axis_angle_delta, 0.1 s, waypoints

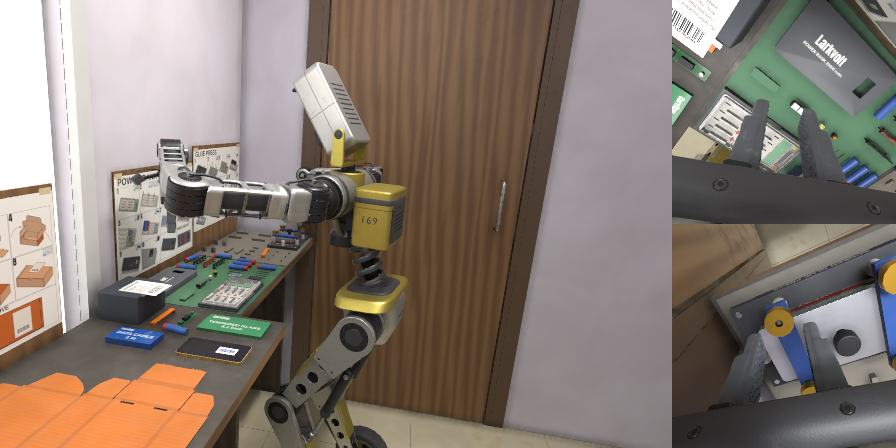R 411 -458 83, 1 0 -100, -6 100 0, 34. L 440 280 202, 0 0 -100, 64 -76 0, 27. Base. Camera -417 1194 515, 36 -90 -23, -92 -39 7

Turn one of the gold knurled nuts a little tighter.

right position: -0.7 -0.3 -0.1; rotation: 0.00 0.00 1.00 2.5
left position: 0.1 -0.1 0.0; rotation: -0.03 -0.96 -0.29 0.2
